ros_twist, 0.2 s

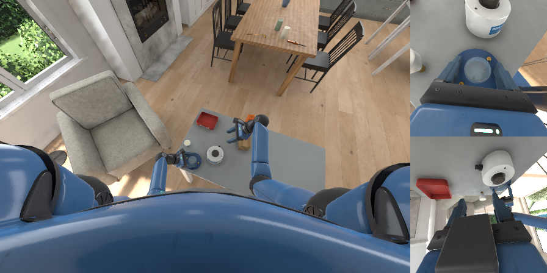R 504 -129 173, 1 60 -80, -100 1 0, 61. L 390 101 29, 22 -74 -63, -96 -28 0, 76. Base. Camera 94 2 932, 47 2 -88, 5 -100 0

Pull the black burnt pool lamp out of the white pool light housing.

right_twist: {linear: {x: -0.188, y: 0.063, z: -0.121}, angular: {x: 0.86, y: -0.01, z: 0.04}}
right_gripper: {position: 0.061}
left_twist: {linear: {x: 0.000, y: 0.000, z: 0.000}, angular: {x: 0.00, y: 0.00, z: 0.00}}
left_gripper: {position: 0.076}
cmd_vel: {linear: {x: 0.000, y: 0.000}, angular: {z: 0.00}}
